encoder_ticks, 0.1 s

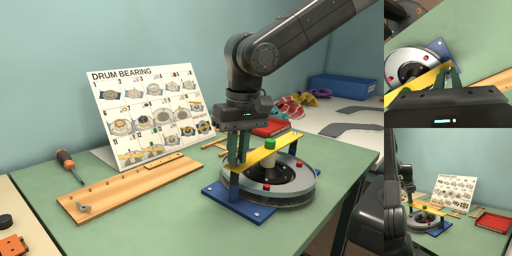R joints -51 28 97 0 55 76, 377 295 975, 0 0 -100, 42 91 0, 15. Torso joints 464. Base. Camera 76 754 1239, 65 -68 -34, -72 -70 2
1463,2371,3148,2050,2672,2918,15,464,0,0,2048

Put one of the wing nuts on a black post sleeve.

1462,2375,3150,2050,2666,2918,0,464,0,0,2048
